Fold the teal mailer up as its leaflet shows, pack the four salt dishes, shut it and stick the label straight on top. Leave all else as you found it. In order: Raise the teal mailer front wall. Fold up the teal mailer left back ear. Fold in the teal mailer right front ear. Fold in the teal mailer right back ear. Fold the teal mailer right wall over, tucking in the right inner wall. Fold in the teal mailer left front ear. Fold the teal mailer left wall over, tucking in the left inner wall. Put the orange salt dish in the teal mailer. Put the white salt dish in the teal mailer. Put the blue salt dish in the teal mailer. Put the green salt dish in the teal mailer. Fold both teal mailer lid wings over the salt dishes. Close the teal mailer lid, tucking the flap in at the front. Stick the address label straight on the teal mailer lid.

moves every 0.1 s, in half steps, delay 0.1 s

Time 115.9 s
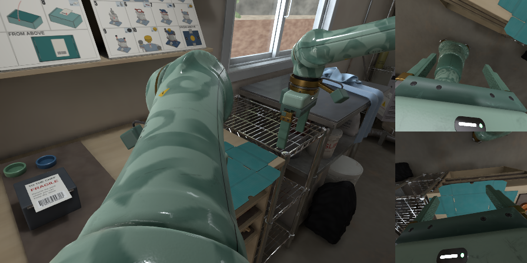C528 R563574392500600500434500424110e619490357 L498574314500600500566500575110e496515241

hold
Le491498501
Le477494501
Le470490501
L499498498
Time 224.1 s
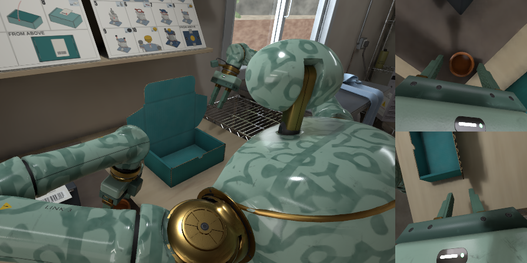C528 R520590481464588468434500575036e603556466 L451622372474596508532500595071e424562308

hold
hold
L502500499500500500479
hold
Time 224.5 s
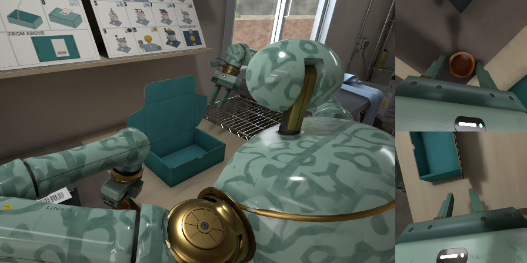C528 R521590481464588468434500575036e603556466 L451622371474596509532500595059e424562308

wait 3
L500500500500500500490
hold
hold
L512450511500502500500
L527404525500504500500
L546406556500508500500e516436569
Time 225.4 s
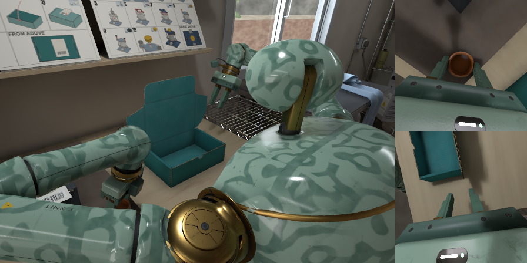C528 R520590481464588468434500575036e603556466 L453615373474596509533500594057e425555311

Re501500502 L559432586500512500500e524446602
L563450603500514500500e535452614
L565460606503514501500e543464613
L568480606503518501500e545488612
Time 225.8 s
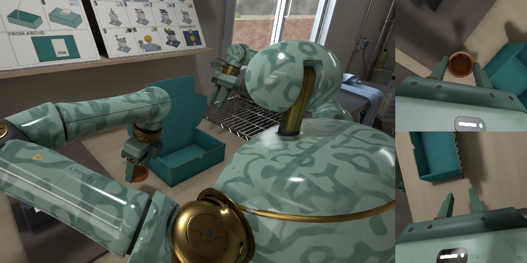C528 R520590481464588468434500575036e603555465 L465601392475596510541501591057e433544335

L569502608503522501500e547510611
L568516611502522499500e552526608
L567520612502522499500e555532598
L567516612503526501500e564536594
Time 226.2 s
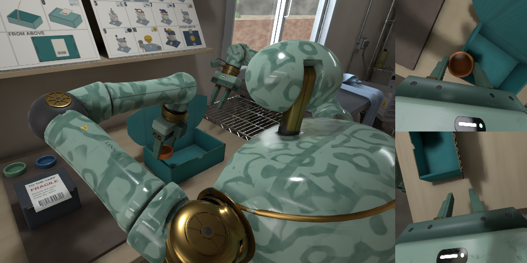C528 R520590481464588468434500575036e603555466 L481602416477596513554501584057e445548359

L561512614503528501500e567540585
L551512618504530499500e569548576
L542522612504530499500e567560566
L526562577503520501500
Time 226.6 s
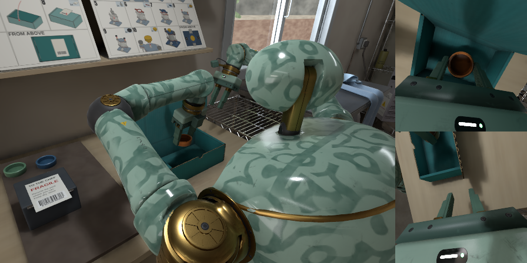C528 R521590481464588468434500575036e603555466 L493605441481597518571501571057e461559376

L513596540504510502500
L504582517
L499548503
L499526498
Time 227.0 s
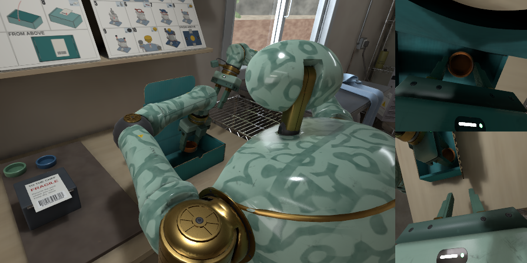C528 R520590481464588468434500575036e603555466 L496622450482596521575500566057e463570379

L501514497
L502508499
L502506499500500500515
hold
